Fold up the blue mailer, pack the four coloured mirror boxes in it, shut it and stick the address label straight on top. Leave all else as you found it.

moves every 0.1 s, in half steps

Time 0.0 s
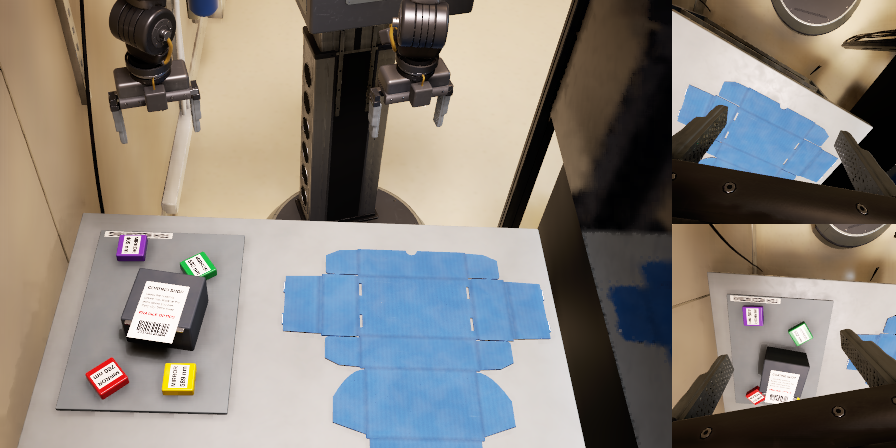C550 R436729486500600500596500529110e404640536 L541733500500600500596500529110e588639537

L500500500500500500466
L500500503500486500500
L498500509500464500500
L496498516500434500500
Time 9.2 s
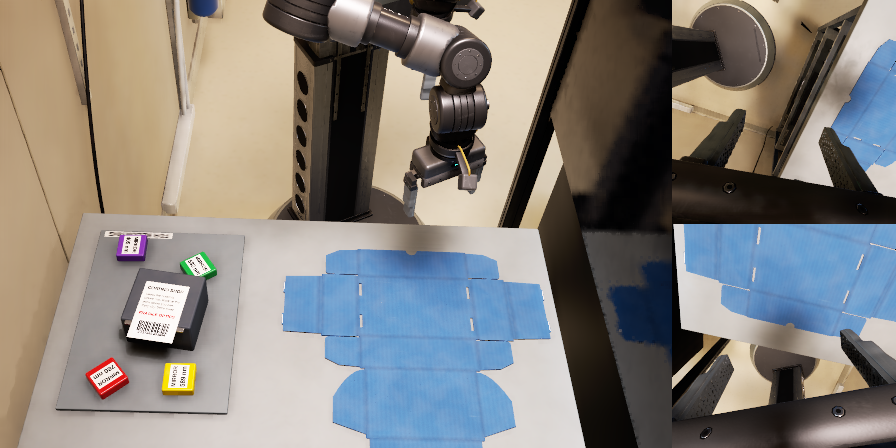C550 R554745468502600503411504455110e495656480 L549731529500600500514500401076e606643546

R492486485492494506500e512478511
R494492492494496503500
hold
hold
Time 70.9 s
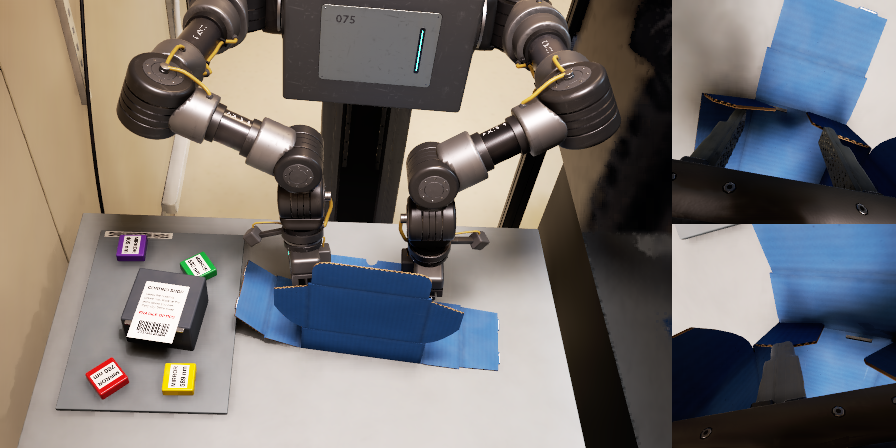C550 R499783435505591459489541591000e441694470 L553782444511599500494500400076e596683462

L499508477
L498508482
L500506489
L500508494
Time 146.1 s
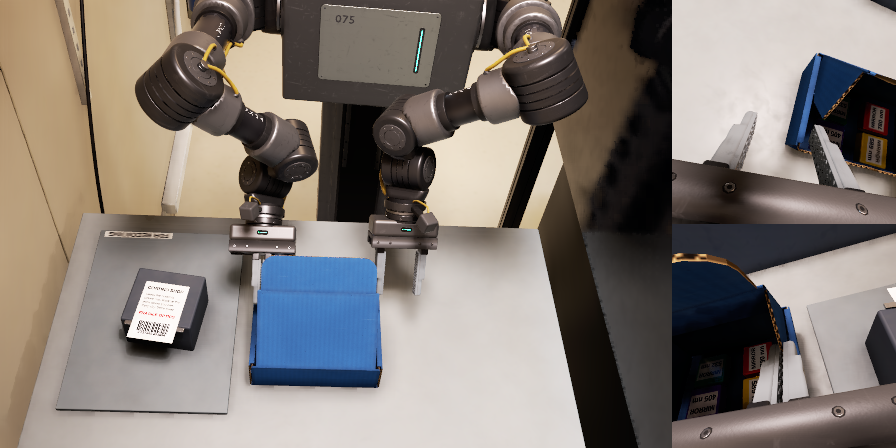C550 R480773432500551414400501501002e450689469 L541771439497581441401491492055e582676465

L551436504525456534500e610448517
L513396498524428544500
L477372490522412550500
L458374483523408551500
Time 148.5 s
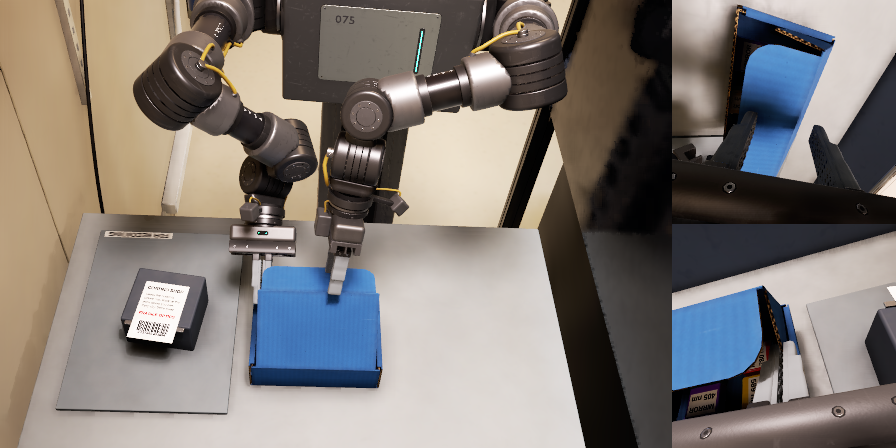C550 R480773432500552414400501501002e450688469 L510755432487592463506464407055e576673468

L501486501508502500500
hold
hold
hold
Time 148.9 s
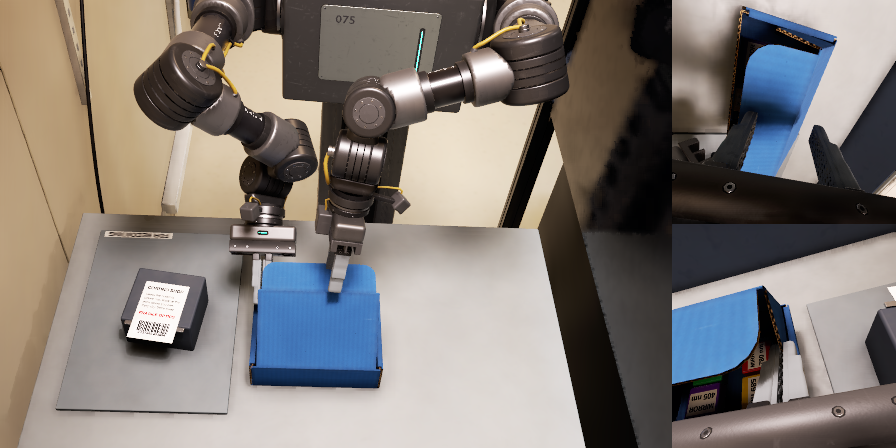C550 R480773432500551414400501501002e450688469 L510754432487593466505466406055e576671468

hold
R500498500500500500540
R500498500500500500540
R500498500500500500540 L501500501
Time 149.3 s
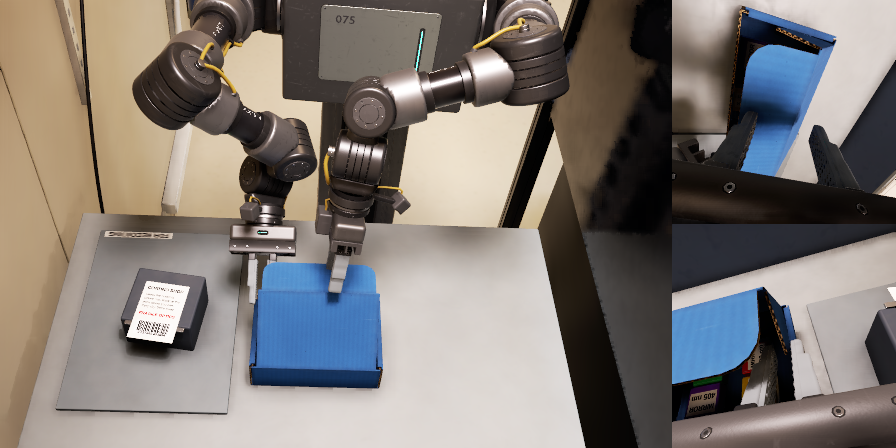C550 R480773432500552414400501501023e449688469 L510754432487593466505466406054e576671468

R500500500500502500540
R500500500500502500540
R501500499500500500540
R500500500500500500531
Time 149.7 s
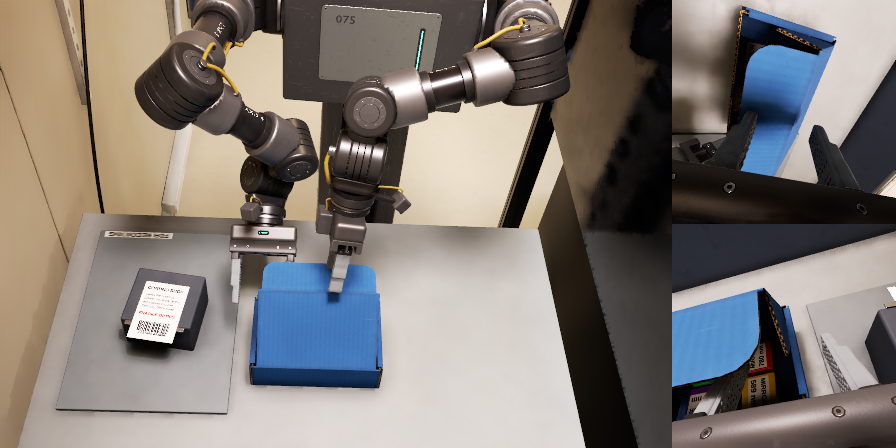C550 R480773431499552414400501501081e450688469 L510754432487593466505466406054e576671468

hold
hold
hold
hold
R499504507508498500500
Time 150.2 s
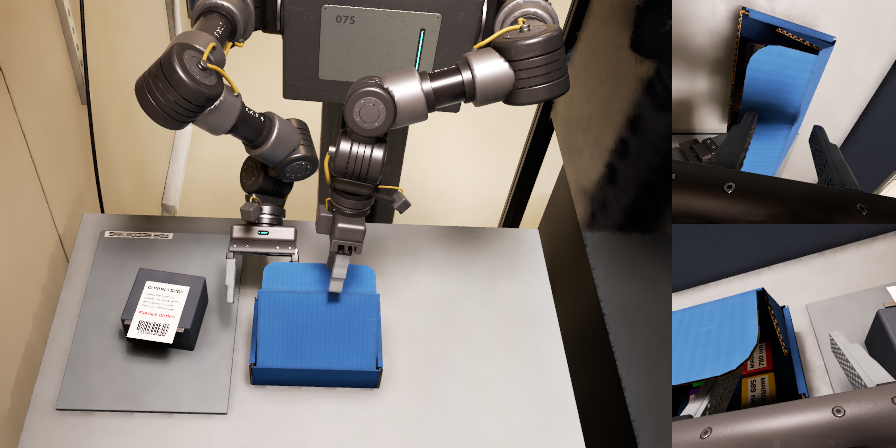C550 R480773432499552415400501501090e450688469 L510754432487593466505466406054e576671468

R498506514518498501500
R494508524533496500500
R490508532541496500500
R466496525542500493500
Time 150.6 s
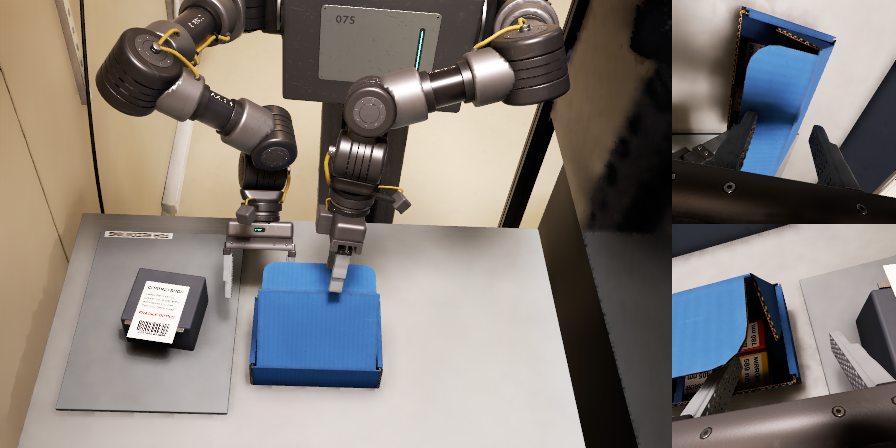C550 R479775437500570428400500500090e435686473 L510754432487593466505466406054e576671468

R441484516535506486500
R433476517521508486500
R444480519511508491500e427482550
R461486504522528482500
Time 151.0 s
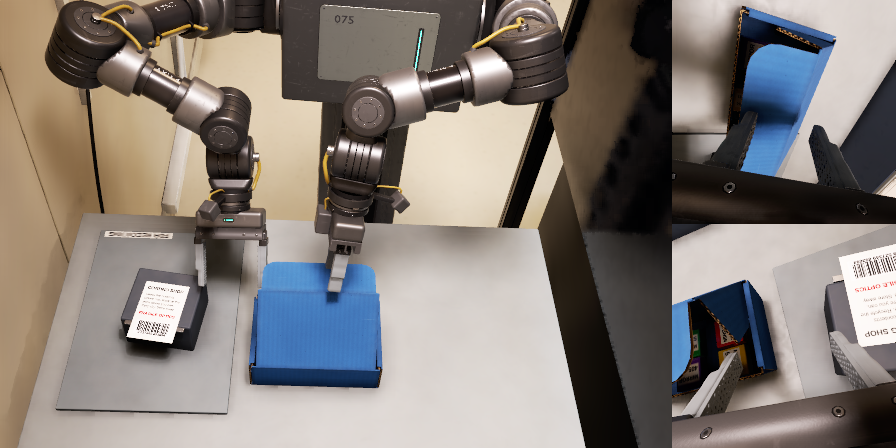C550 R467771440502579439401508507090e414683484 L510754432487593466505466406055e576671468

R471494484541554470500
R475496471552570461500
R480500468554572460500
R500508465552576458500
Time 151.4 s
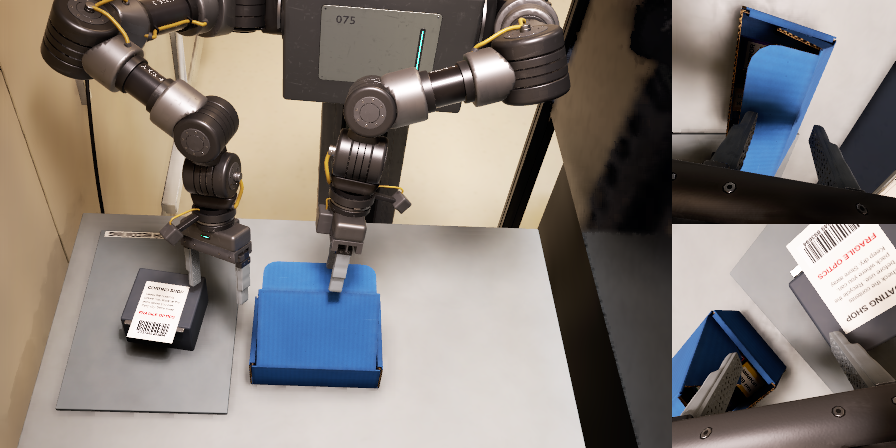C550 R462771434503594467419522555090e412681487 L510754432487593466505466406055e576671468

R525518461549580458500
R542524457546582459500
R545526457546582459500e538548462
R547528464545582457500
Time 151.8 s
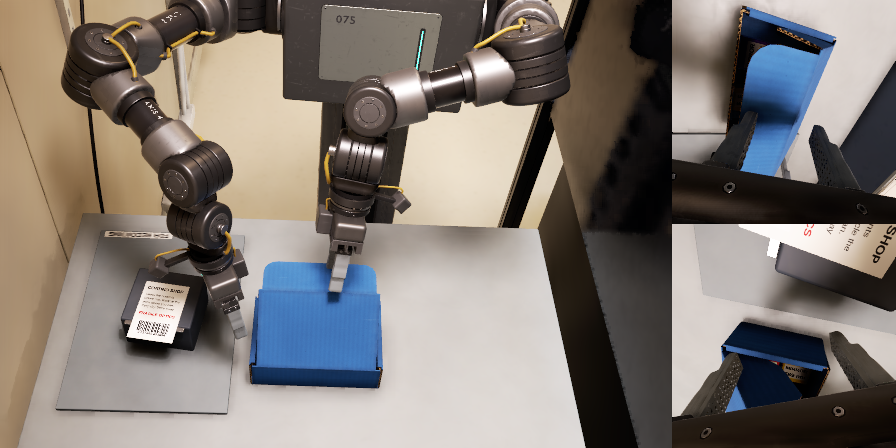C550 R470775426521598493469513594090e419689480 L510754432487593466505466406055e576671468

R544530473541576462500
R532532486526550475500
R520528494511520488500
R508526500
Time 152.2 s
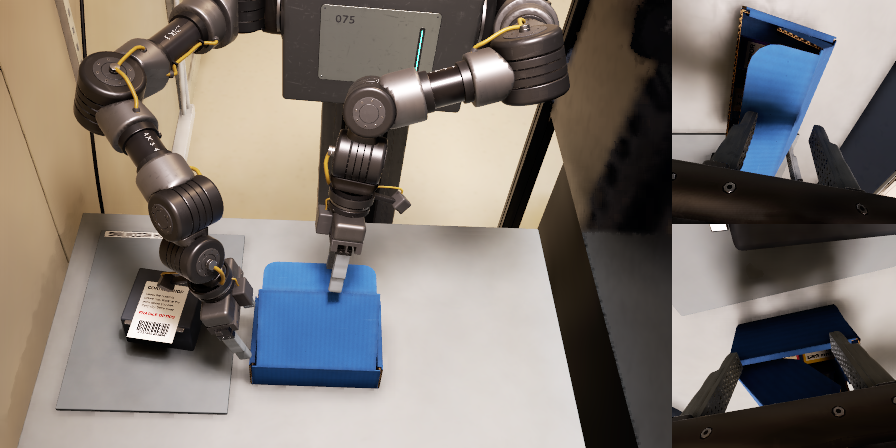C550 R476781423534594501499500600090e422699476 L510754432487593466505466406055e576671468

R504522501
R500514500
R499510501
hold
hold
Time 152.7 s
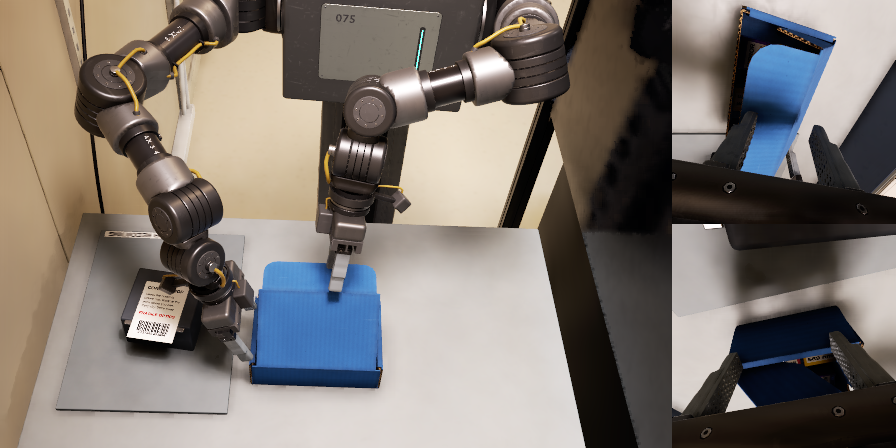C550 R476782423535594500499500600090e421701476 L510754432487593466505466406055e576671468

L495518509503500500500
L489536520504502501500
L484552523
L482552516
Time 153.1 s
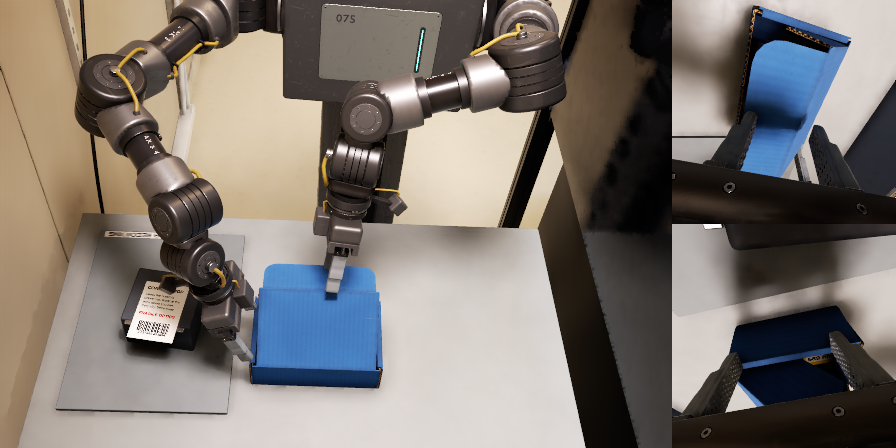C550 R476782423535594500499500600090e421701476 L509759435487594467504468405055e575674467

L485550505494498500500
L487546496489498500500
L491538489483498501500
L495528485480496501500
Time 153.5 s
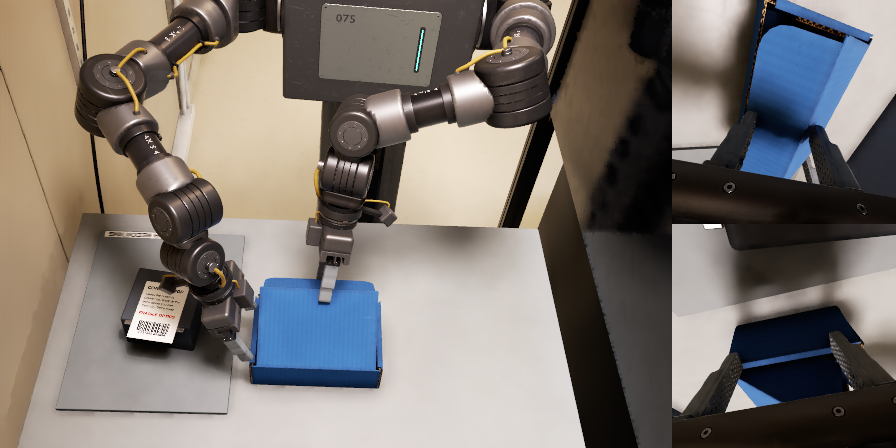C550 R476782423535594500499500600090e421701476 L506768436487591462505462408055e571680466

L499522483483496501500
L499518480486498501500
L499518480489500500500
L501520482492498500500
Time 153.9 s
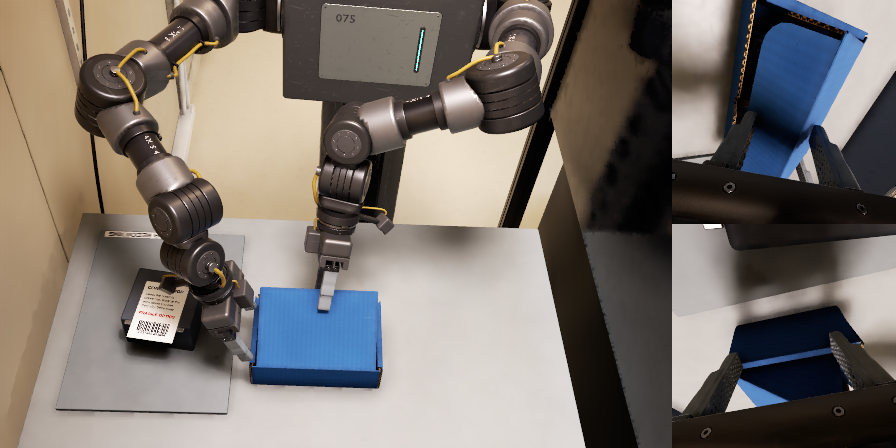C550 R476782423535594500499500600090e421701476 L506771433487587453506453412055e569683466

L501520484493498499500
L501518487e492508500
L500520492506502500500e501506499
L500522494516502501500e511512494
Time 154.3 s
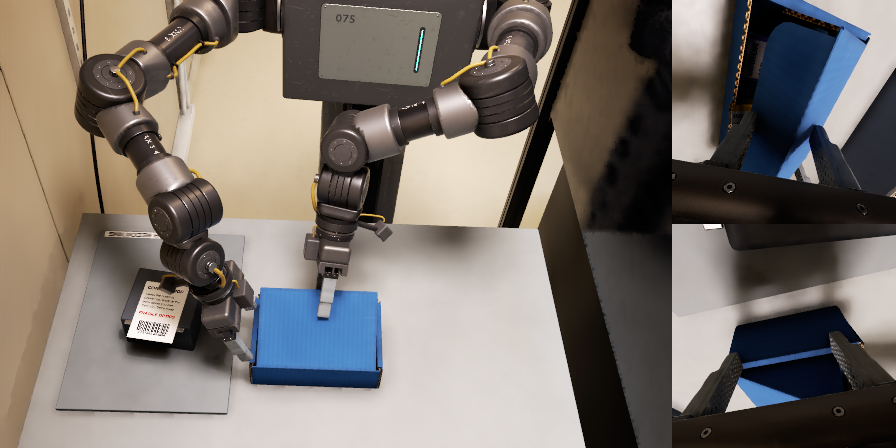C550 R476782423535594500499501600090e421701476 L506775432488587451506452413055e567684465

L499522507516502501500
L495518520516502501500
L494516527531506507500
L497516524551508512500
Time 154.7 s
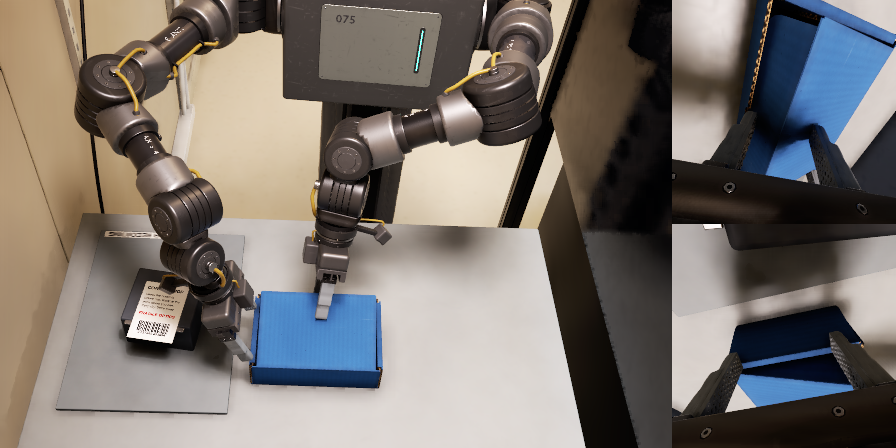C550 R476782423535594500499501600090e421701476 L505778434487591460505461408055e570687464

L504516517561512516500
L503516514560514517500
R499510499500500503500 L503516508543510512500
L503524506
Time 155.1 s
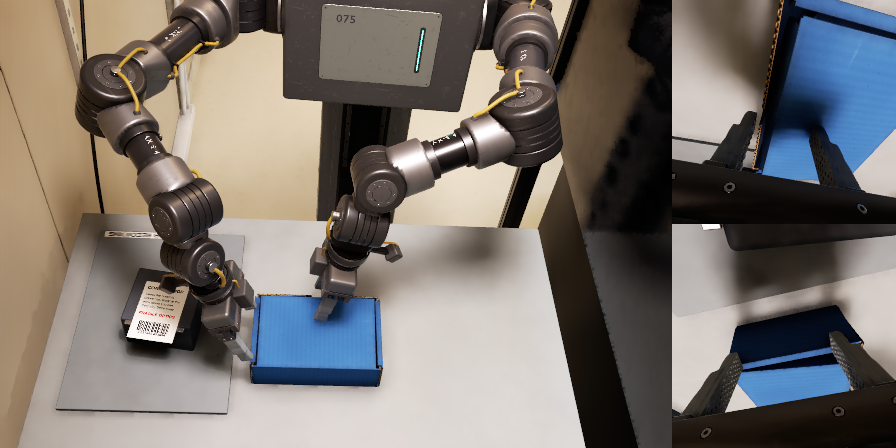C550 R476783424535594500499500600090e422701476 L505779437474596499500499400055e578693461

R499510499 L500528506510502498500
hold
hold
L502528504508500500500
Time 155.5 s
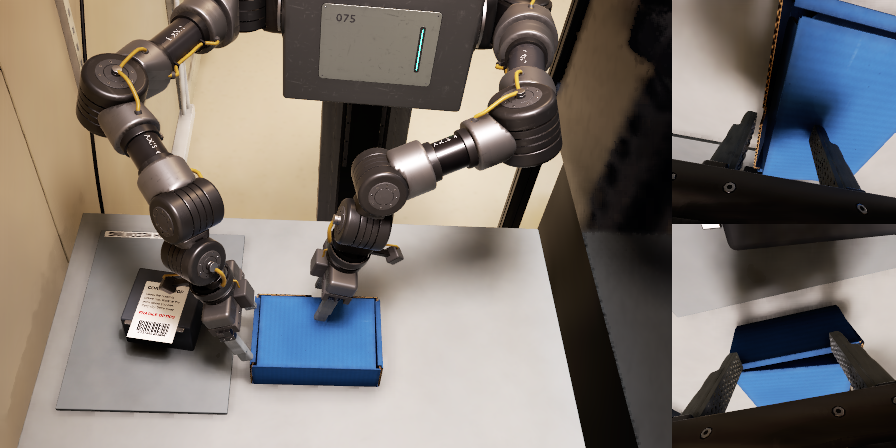C550 R476783424535594500499500600090e422701476 L505779437474597500499500400055e578693461

hold
hold
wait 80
L500526506
L502516507506500497500
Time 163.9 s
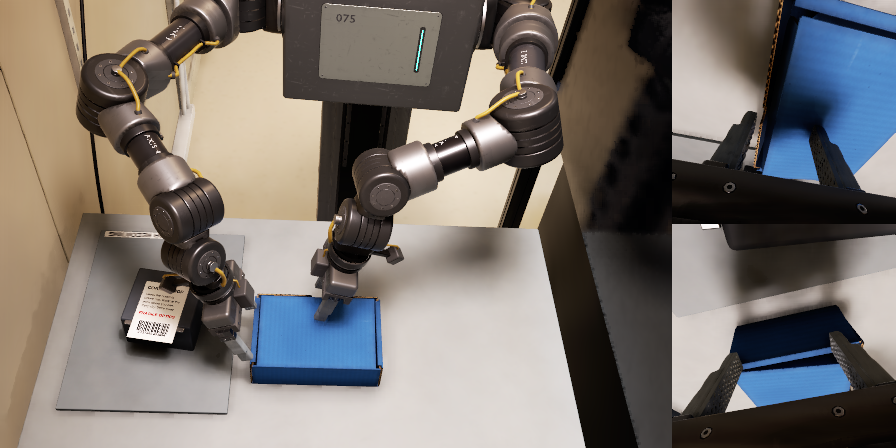C550 R476783424535594500499500600090e422701476 L505778437473596500499500400055e579694460

L500504508504498498500
L500494506503498497500e497488503
L500486503501498499500e493482505
L500482497499498499500
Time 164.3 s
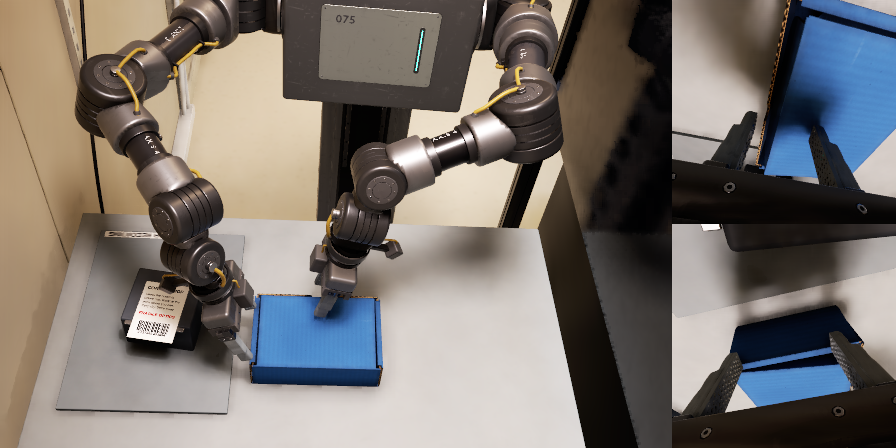C550 R476783424535594500499500600090e422701476 L505777438475597499501499400055e578691461

L500486494499498499500
L500492494
hold
L501502499500500500500
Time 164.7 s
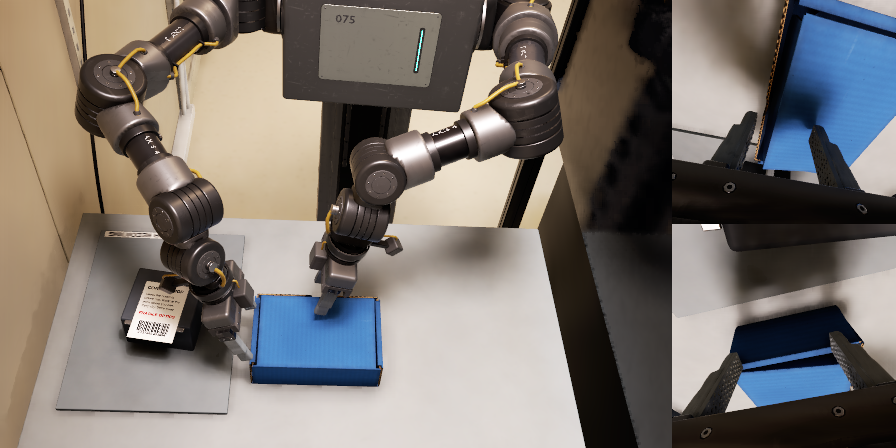C550 R476783424535594500499500600090e422701476 L505775438475597498501499400055e578690462

L501502499
hold
L500508500
L500518503503500500500
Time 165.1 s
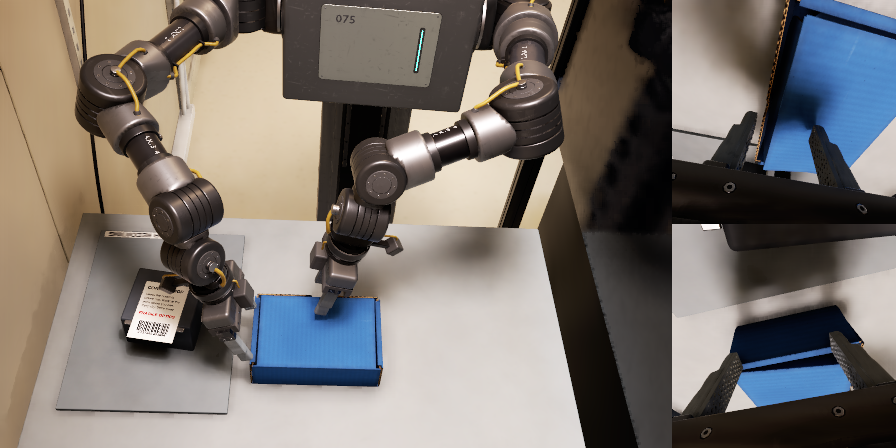C550 R476783424535594500499500600090e422701476 L505776438475597498501498400055e578690461

L500522503504502501500
L500520500504502501500
L500516500504502501500
L500514500
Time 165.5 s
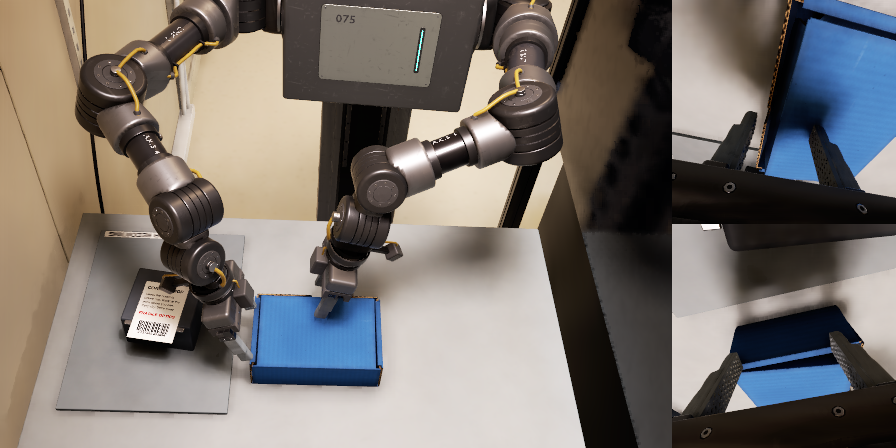C550 R476783424535594500499500600090e422701476 L505778438474597501500501400055e578692461

L500516500
hold
hold
R491498498501500501460 L504494501503500500460
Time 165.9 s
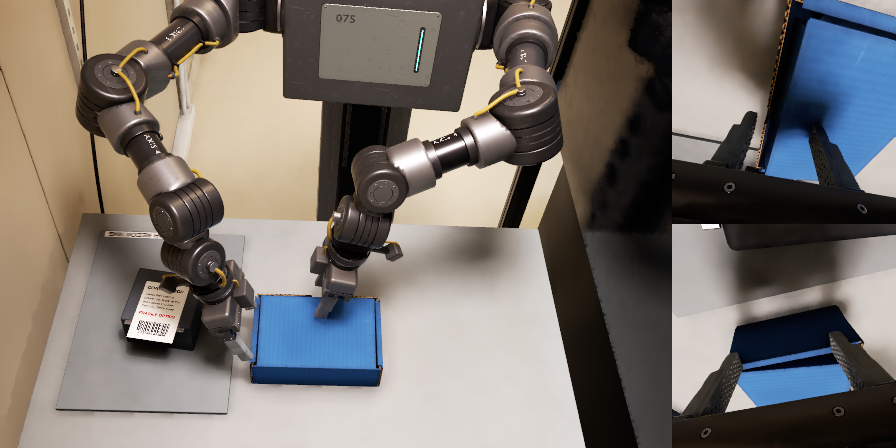C550 R476782424535594500499500600090e422701476 L505778438474597500500500400055e578693461

R483490501497500503460 L513476501501500499460
R483490512486500506460 L542466498489498498460
R490496529472502510460 L572470499476498497460
R494506536462504511460 L593480499467498494467e586462504
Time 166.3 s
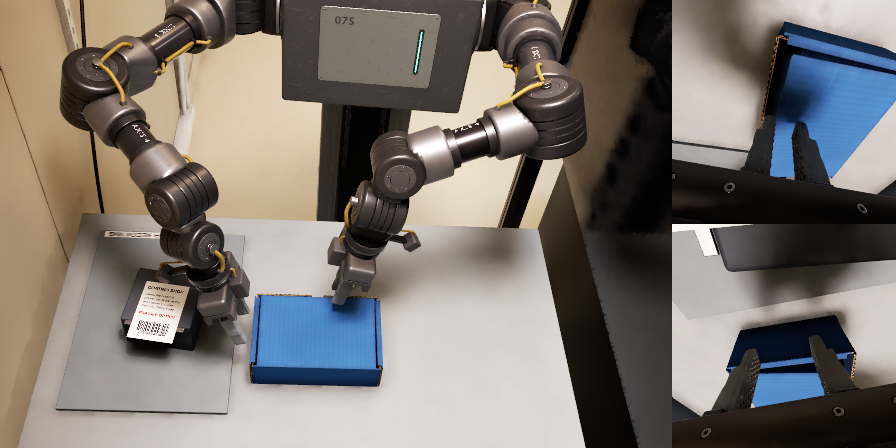C550 R473782427530595489500512599044e415700479 L515773438476597490501490400015e586688461

R496514534461504513460 L598490498466498496500e578466507
R497522530462504511463 L595508492466498493500
R497526524462504511500e471514520 L584528488467498494500
R498530523462504511500 L565556489466500493500
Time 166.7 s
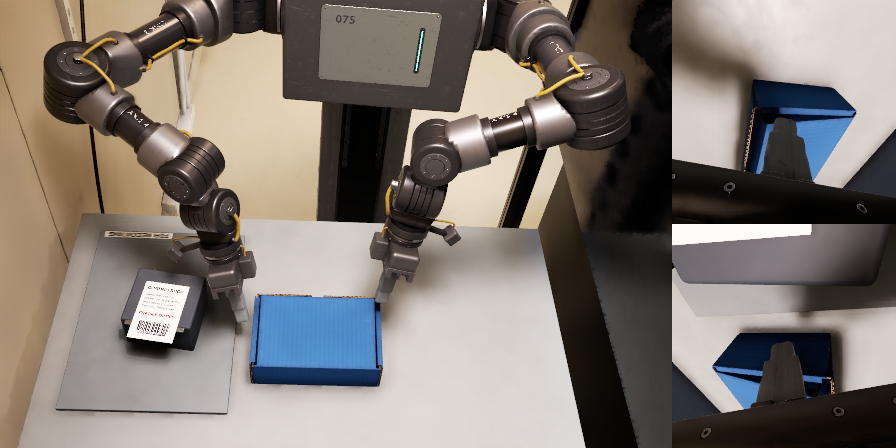C550 R472786432522590463500538593000e407702485 L533776436480592467502467406000e601684462

R498526520465504511500 L544572491467500494500
R499518516476502508500 L520572494472498495500
L503556494479498497500
R507500498497500500500 L489532498
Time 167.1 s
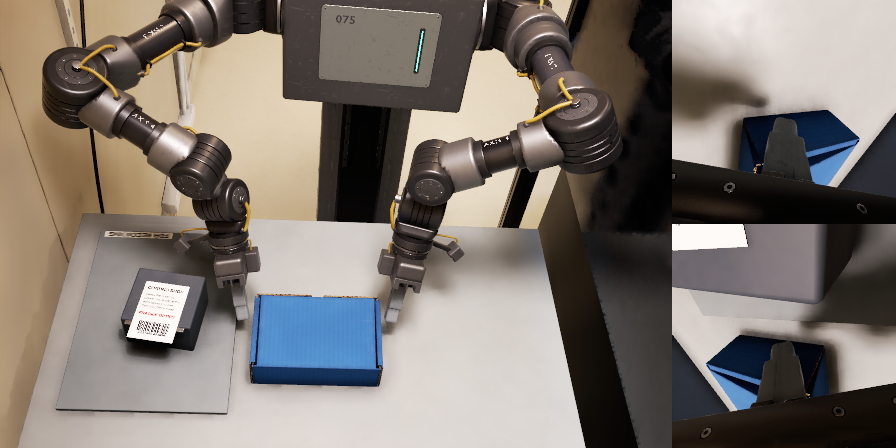C550 R472789435517585451499550587000e405706486 L537787435482586452501452412000e600693459

R514500499 L484512499496500499500
R518500501 L486502501
R513500501 L490500502
hold
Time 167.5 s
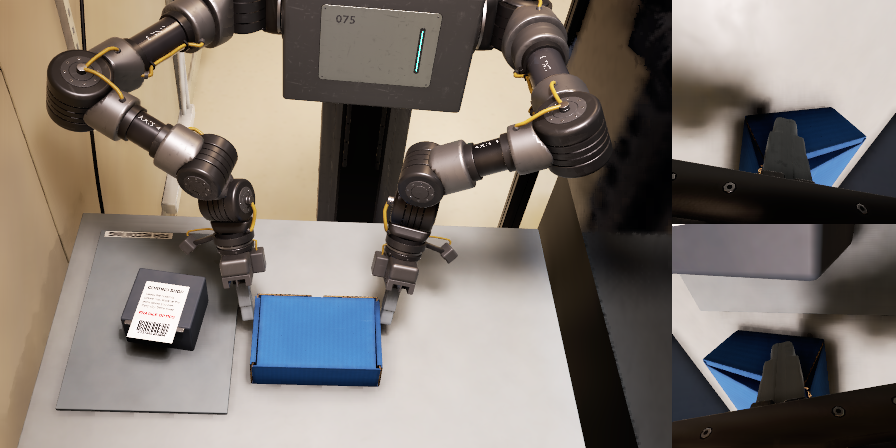C550 R475789435517585451500550587000e407706484 L534789435483585451501450413000e596695459

L494498500
hold
hold
hold
R504494498506498500500 L496494499504500501500
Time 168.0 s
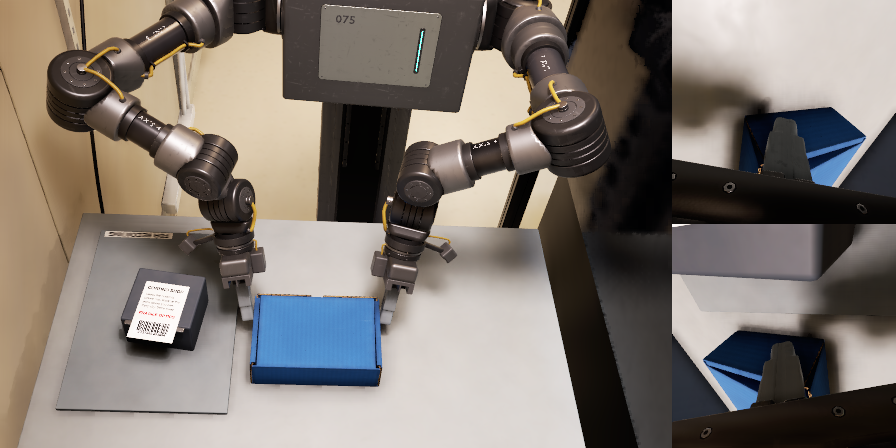C550 R475789435517585451499550587000e407706484 L534789435484586451501450413000e596695459

R504488496513498498500 L496488496511500502500
R505478491521500498500 L495478490520500502500e517478505
R507472487528500499500 L497472486528502502500e519474506
R505468483531500499500 L496468483531502502500
